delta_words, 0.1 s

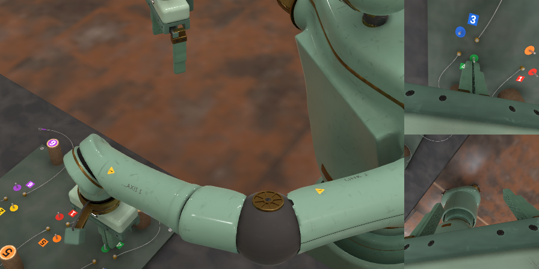R -59 673 835, 0 100 0, -36 0 93, 110. L -157 877 553, 0 100 1, -82 0 57, 1. Camera 898, 0 74 68, 100 0 0

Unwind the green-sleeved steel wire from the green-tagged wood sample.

R right 0 L left 1 up 1 close 1
